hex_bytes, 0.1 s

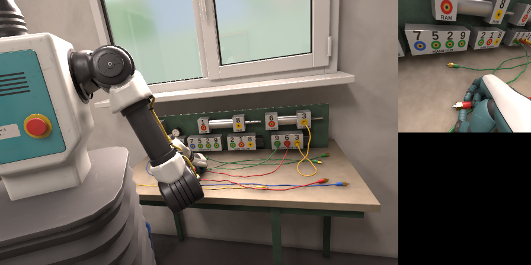R -89 480 967, -22 90 38, 86 0 51, 8, tips 18 30 106, 18 61 108, 6 44 74, -10 40 66, -21 39 59. Base. Camera 478, -4 29 96, 99 14 0

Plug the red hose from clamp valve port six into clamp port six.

800800800800800800FFF7FF80C7FE8008008008008007F18007FF7F0800800800800800800
